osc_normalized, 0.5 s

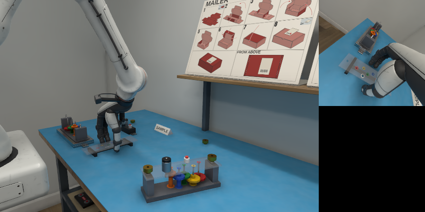R 461 161 25, 0 2 -100, 1 100 2, 74, tips 22 19 177, 34 114 178, 9 115 178, -14 57 94, -30 55 85. Base. Camera 93 -605 361, 61 76 -23, 78 -62 -1

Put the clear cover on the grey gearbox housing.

[0.000, 0.000, 0.000, 0.000, 0.000, 0.000, 0.17, -0.005, 0.050, 0.000, 0.000, -0.064, 0.000, 0.000, -0.062, 0.000, 0.000, 0.000, 0.000, 0.000, 0.000, 0.000, 0.000, 0.000, 0.000]
